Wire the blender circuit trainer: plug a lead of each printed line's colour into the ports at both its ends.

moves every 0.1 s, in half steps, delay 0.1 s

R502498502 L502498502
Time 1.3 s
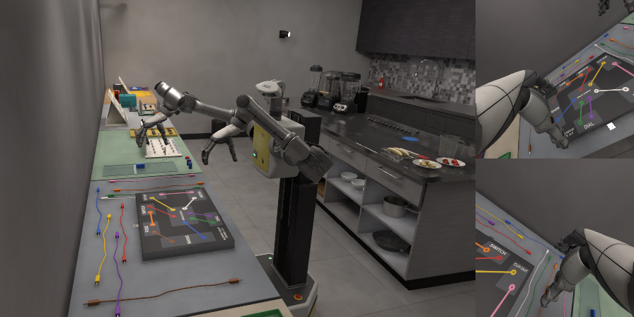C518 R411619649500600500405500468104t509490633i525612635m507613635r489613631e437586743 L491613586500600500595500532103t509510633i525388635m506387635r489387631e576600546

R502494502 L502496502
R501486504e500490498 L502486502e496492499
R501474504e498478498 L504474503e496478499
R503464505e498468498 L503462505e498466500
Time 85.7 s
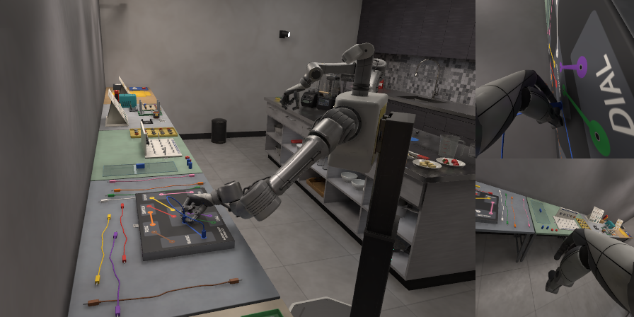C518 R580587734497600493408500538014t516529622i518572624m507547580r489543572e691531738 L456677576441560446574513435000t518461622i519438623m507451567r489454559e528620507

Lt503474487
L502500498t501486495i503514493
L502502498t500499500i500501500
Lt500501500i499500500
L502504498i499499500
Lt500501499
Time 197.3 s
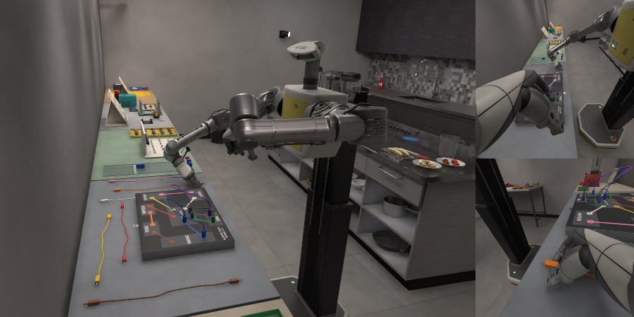C518 R461688698558579519531500405002t518537622i519564623m507547580r489543571e489608745 L515588520536589528560500420014t516471622i518427623m507453580r489457571e594551486

Rt501511496i502489494m500500499r500500499
Rt503524490i505478487m500500497r500500497
R504502503t504533484i507471480m500500496
R502484498t504531485r500500497
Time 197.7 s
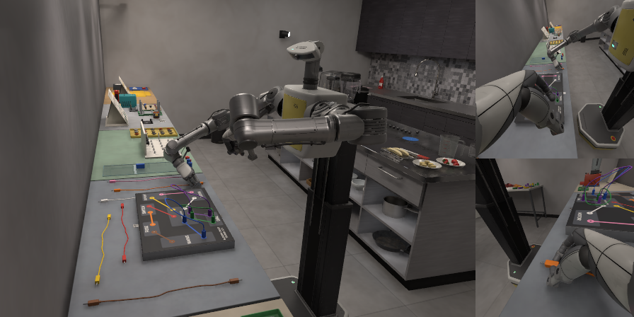C518 R461688699558579519531500405000t518538621i519562622m507547578r489543569e489608745 L515588520536589527560500420014t516471622i518427623m507453580r489457571e594551486

R499460492500500502500t504532484i507471480m500500497r500500497
R495426483497500506500t503529485i506472481m500500497r500500497
R492402474496500511500t502524488i505476485m500500497r500500497e497444530
R488388463492502521500t502519492i504481489m500500497r500501497e501432537
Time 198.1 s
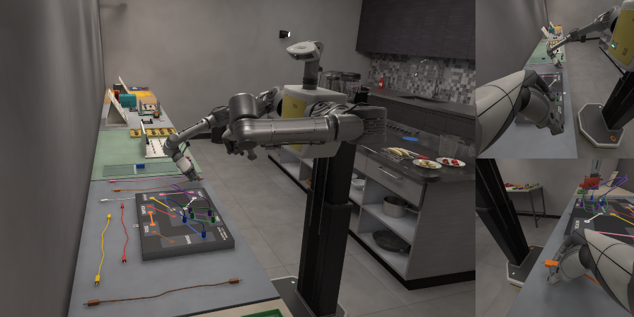C518 R460678696556581518531500405000t518540622i519563623m507547574r489543566e489604749 L514588520536589527560500420014t516471622i518427623m507453580r489457571e594551486

R484386452488502532500t501519492m500500497r500501497e505434538
R479396437485500540500t502522490i504478487m500500497r500501497e505446527
R472414420484500544500t503525487i506475484m500500497r500501497
R464450404483500548500t503528485i506473482m500501498
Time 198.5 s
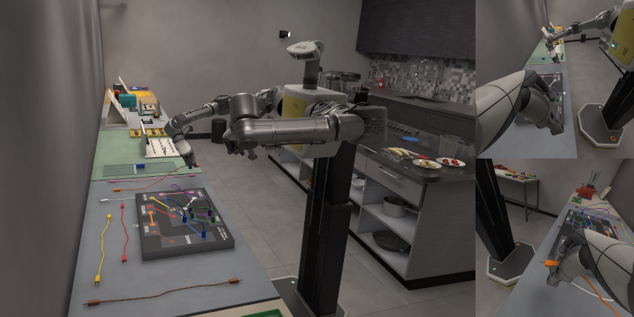C518 R454654681530595510531500405000t518539622i519563623m507547570r489545562e490588757 L515587520536589527560500420014t516471622i518427623m507453580r489457571e594550486

R461480391481500551500t504531483i507471479m500501498r500501499
R459496387480500553500t504531483m500502499r500502499
R457504387479500557500t504531483
R457506387479500557500t504531483
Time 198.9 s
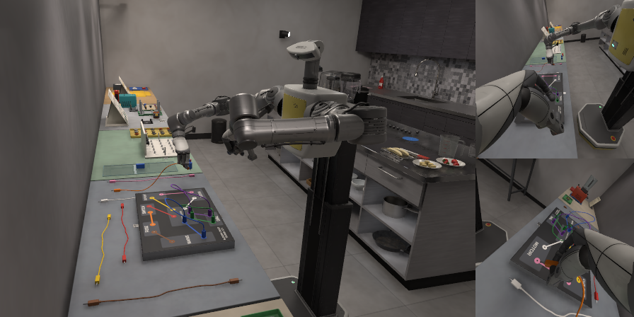C518 R445652661497600499531500405000t518539622i519563623m507548568r489546560e488590754 L514588520536589527560500420014t516471622i518427623m507453580r489457571e594550486

R459506387479500557500t504531483
R460508385479500557500t504531483
R458508385480500555500t504531483
R457510387480500553500t504531483
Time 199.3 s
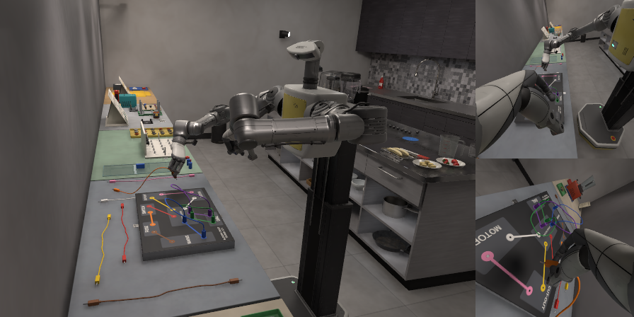C518 R434653636459590486532499405000t518539622i519563623m507549568r489547560e486602745 L515588520536589527560500420014t516471622i518427623m507453580r489457571e594550486

R456512386481500549500t504531483
R456514386484500546500t504531483
R457522389486502542500t504531483
R463542404490502531500t504531483
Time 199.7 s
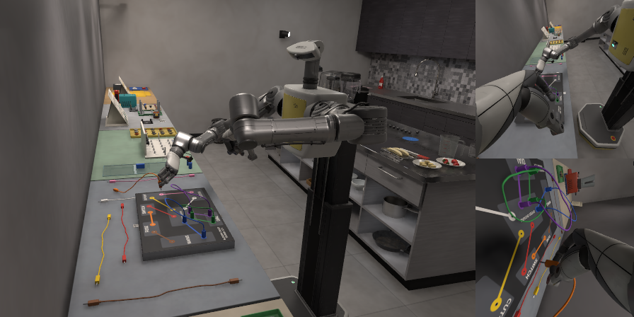C518 R423654611432570476532498405000t518539622i519563623m507549568r489547560e486620727 L515588520536589527560500420014t516471622i518427623m507453580r489457571e594550486

R472560428493500519500t504531483
R483558458496500509500t504531483
R495548485t504532482i507470478
R500532498t504532482
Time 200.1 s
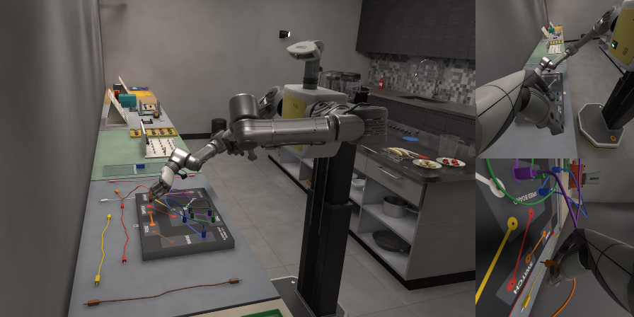C518 R417664597425561473532498405000t518539622i519563623m507549568r489547560e489631710 L515588519536589528560500420014t516471622i518427623m507453580r489457571e594550486

R502522502t503528486i506473482m500500499
Rt502523490i504477487m500501498r500501499
Rt501517493i503482491r500501498
Rt501515494i502485492m500500499r500500499
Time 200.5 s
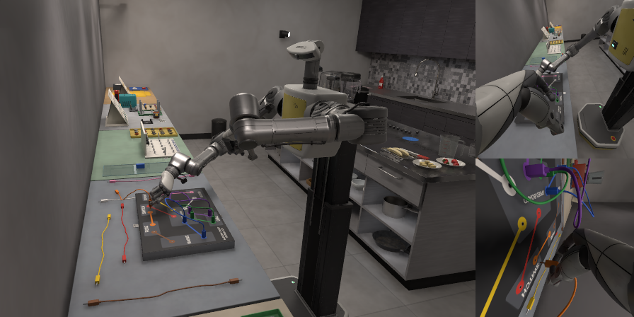C518 R417668597425560473532498405000t518539622i520562623m507549567r489548559e490633708 L515588519536589527560500420014t516471622i518427623m507453580r489457571e594550486

Rt501515494m500499500
R502498502t502515494m500499501r500499501
Rt502516493
Rt502516493
R502502500498500502500t502516493m500500501
